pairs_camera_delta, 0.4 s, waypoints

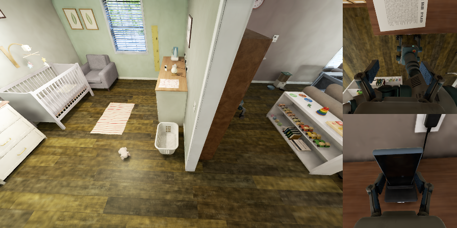R 604 -809 2493, -89 31 34, 4 -68 73, 71. L 1061 -716 2141, -1 72 69, 11 -69 72, 96. Base. Camera 1233, 1 -72 -69

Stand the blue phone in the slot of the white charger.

R: position x=+0 y=+4 z=+4 rotation rx=+0.0 ry=-0.1 rz=+0.0 grip=-10 | L: position x=+0 y=-1 z=+1 rotation rx=+0.0 ry=+0.0 rz=+0.0
